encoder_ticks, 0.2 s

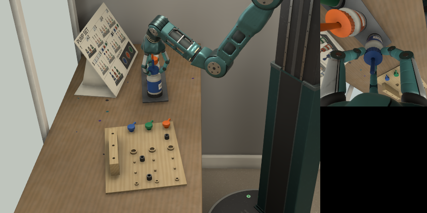R joints 58 23 98 -25 -86 -146, 287 -426 131, 2 -4 -100, 15 99 -4, 43, tips 0 -31 151, 25 15 151, -26 15 151. Torso joints 779. Base. Camera 1084 1072 1094, -40 -73 -56, -86 51 -5
2712,2311,3164,1765,1067,391,43,0,-31,151,25,15,151,-26,15,151,779,0,0,2048

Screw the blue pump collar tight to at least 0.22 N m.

2758,2289,3197,1954,1130,141,26,0,-21,149,11,7,146,-12,7,146,779,0,0,2048
